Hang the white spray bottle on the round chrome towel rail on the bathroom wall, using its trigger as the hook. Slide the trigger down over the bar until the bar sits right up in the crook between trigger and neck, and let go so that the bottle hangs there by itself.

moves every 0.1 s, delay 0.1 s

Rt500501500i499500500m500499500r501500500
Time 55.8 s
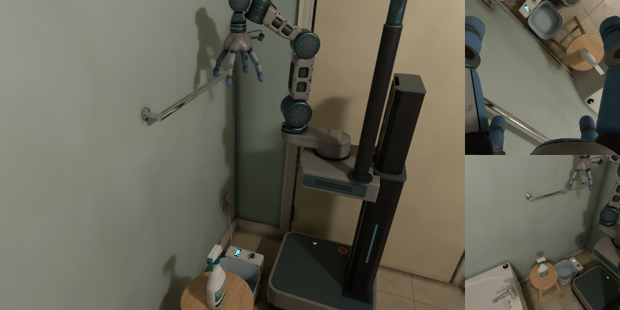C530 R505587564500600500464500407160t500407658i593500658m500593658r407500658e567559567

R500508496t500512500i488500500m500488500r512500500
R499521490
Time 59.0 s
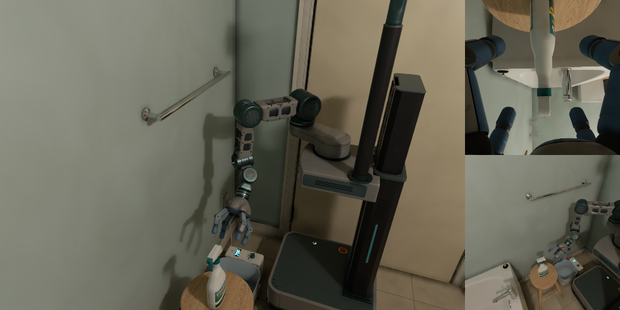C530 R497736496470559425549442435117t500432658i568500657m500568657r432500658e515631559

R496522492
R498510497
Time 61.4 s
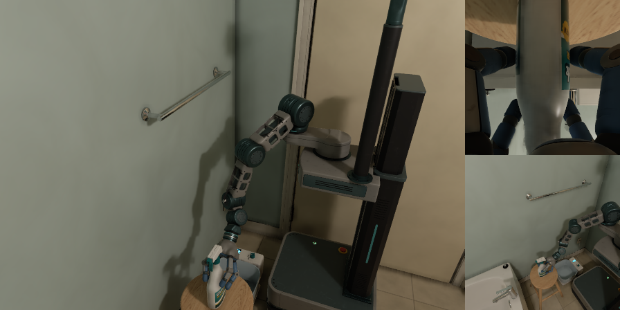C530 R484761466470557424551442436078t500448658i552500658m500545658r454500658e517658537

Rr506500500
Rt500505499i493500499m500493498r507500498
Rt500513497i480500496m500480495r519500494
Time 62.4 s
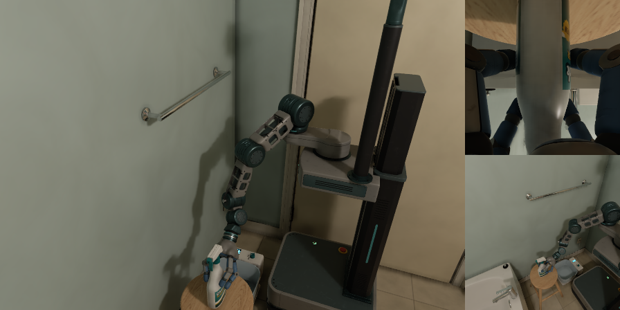C530 R484761466470557424551442436071t500452656i549500657m500543657r458500657e517659537

R499468500
R498455502
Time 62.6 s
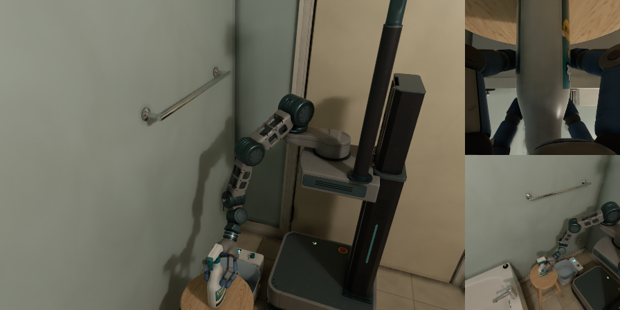C530 R485759467470558424551442436071t500452656i549500657m500543657r458500657e517656537

R498446507
R497441511
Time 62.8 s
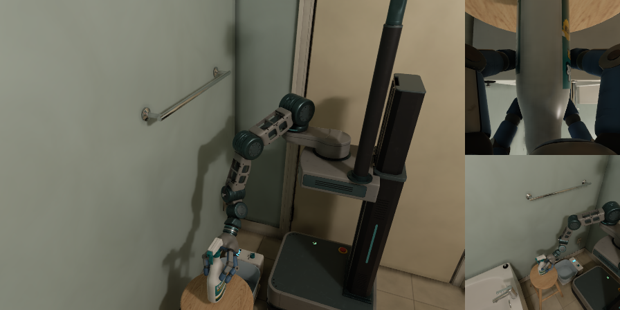C530 R484748468470558424551442436071t500452656i549500657m500543657r458500657e514641537

R496441515
R496444519
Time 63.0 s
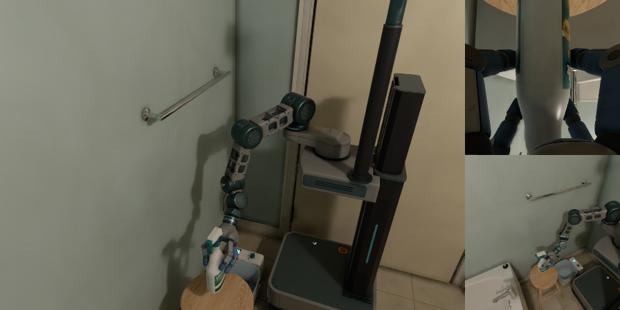C530 R484736471469558424551442436071t500452656i549500657m500543657r458500657e514629540

R495446524
R494447528
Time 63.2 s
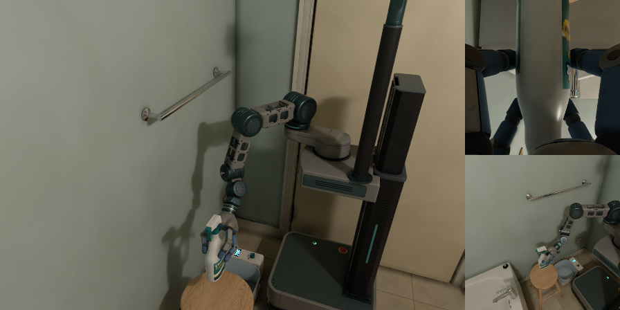C530 R483728474469558424551442436071t500452656i549500657m500543657r458500657e514624542

R494448530499503500500
R495450530499508500500
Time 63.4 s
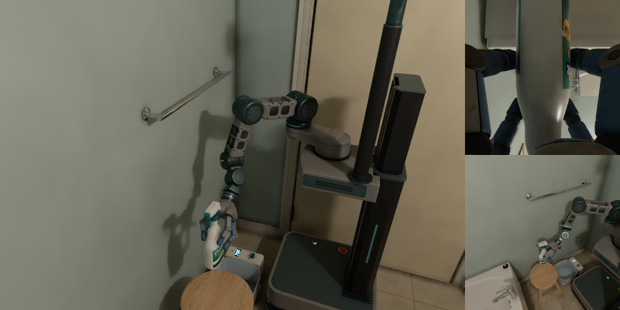C530 R482717480470558424551442436071t500452656i549500657m500543657r458500657e515614549

R496453528499513501500
R496457525499516502500
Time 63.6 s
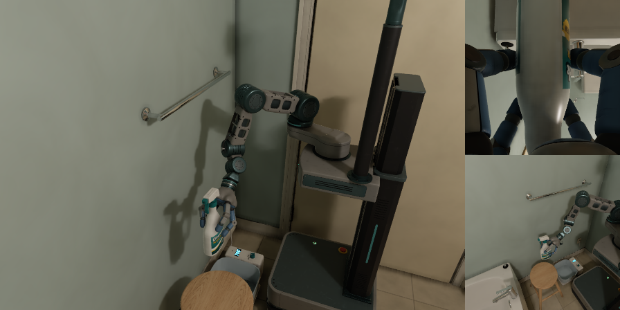C530 R481707486466558426547442433071t500452656i549500657m500543657r458500657e518605554

R497462521499518502500
R498465518499519502500
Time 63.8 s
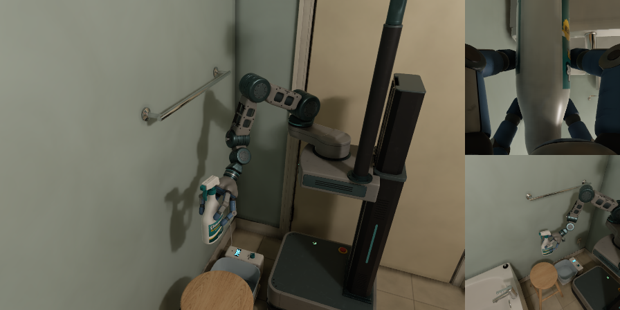C530 R481699492457557430540443428071t500452656i549500657m500543657r458500657e522595556

R498467516499520502500m499469489r530500489
R498469515499520502500m499469489
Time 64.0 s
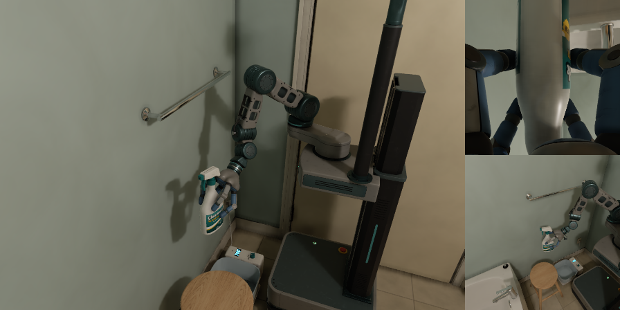C530 R480691497445556439527443423071t500452656i549500657m500543657r458500657e529583551

R499470513499520502500m499469488
R499469512499519502500m499469488e537480470
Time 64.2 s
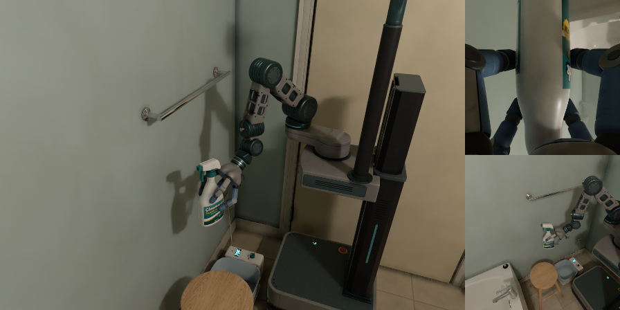C530 R480686500438556445519443420071t500452656i549500657m500543657r458500657e532580547

R497467510499519503500m499469488e546490487
R496465513499521504500m499469488
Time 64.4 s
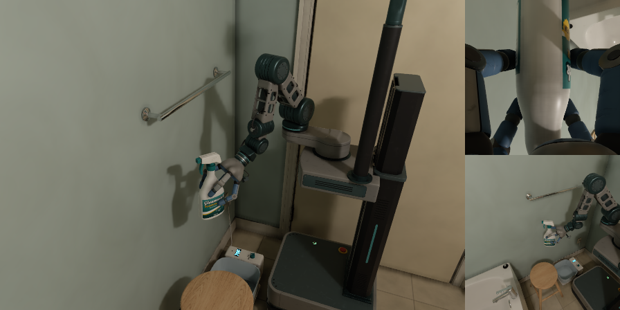C530 R480682502432556453509443419071t500452656i549500657m500543657r458500657e538575540

R497466511499521504500m499469488r530501489
R498468508499520503500m499469488r530501489e533494514
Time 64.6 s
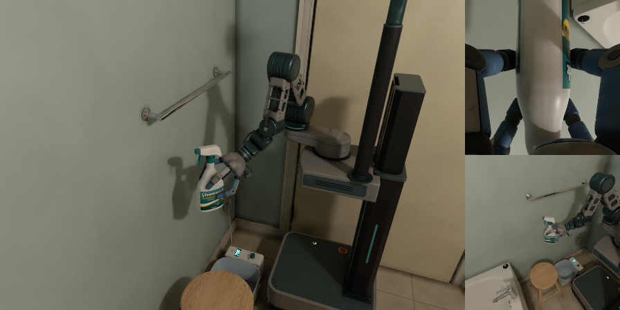C530 R479673507423554467495442418071t500452656i549500657m500543657r458500657e550572539

R499468510499520503500m499469488r530501489
R500466513499520503500m498469488r530501489
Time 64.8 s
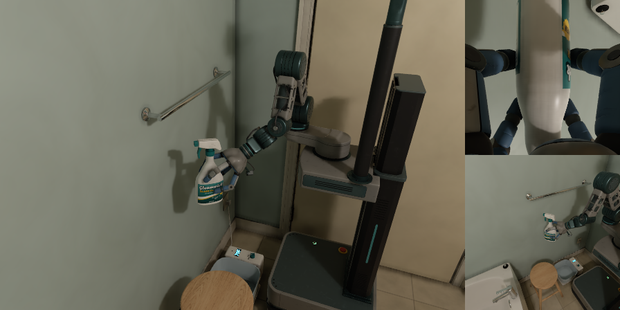C530 R478667509418553478484442420071t500452656i549500657m500543657r458500657e556571543

R499468507499519502500m498469488r530501489
R498467506499519502500m498469488r530501489
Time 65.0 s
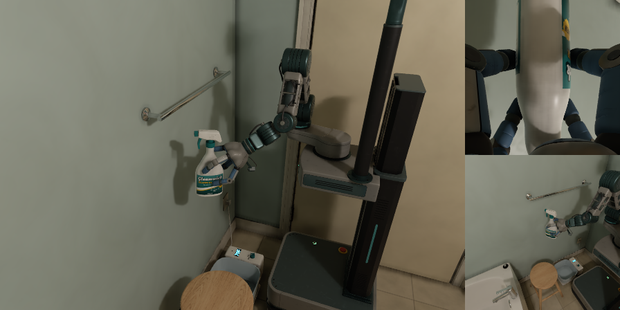C530 R478663512416552487476441423071t500452656i549500657m500543657r458500657e557570543

R500465510499519503500t500518496m498468488r530501489
R500463509499519503500m498468488r530501489
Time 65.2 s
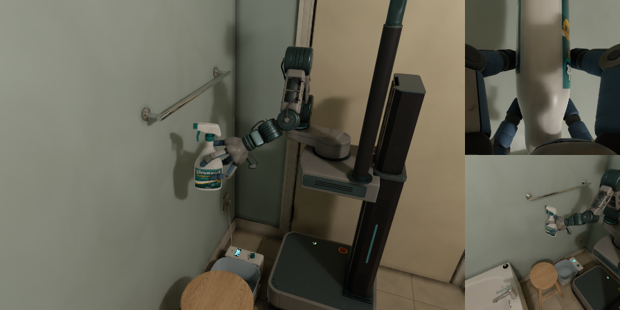C530 R478654514414551502463441428071t500452656i549500657m500543657r458500657e560568543

R500460507500519502500m498468488r530501489
R499456509500519502500i469501491m498469488r530501489
